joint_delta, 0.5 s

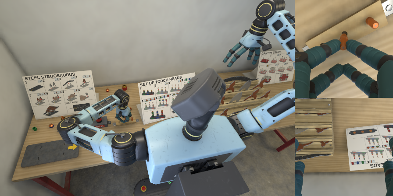R joints 7 139 24 87 144 -115 -72, 328 -342 532, 0 0 -100, 0 100 0, 112, tips 19 -66 131, 19 66 131, -19 66 131, -19 -66 131. L joints 66 58 -80 114 -106 85 -64, 423 218 68, 0 0 -100, -49 -87 0, 4, tips 19 9 130, 19 -11 131, -19 -7 128, -19 5 129. Torso joints 777. Base. Camera -176 232 922, 65 -18 -74, -21 -98 5

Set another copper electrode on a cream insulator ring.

L569623586504620592488496t500488495i500519491m500513494r500487493 B500500500
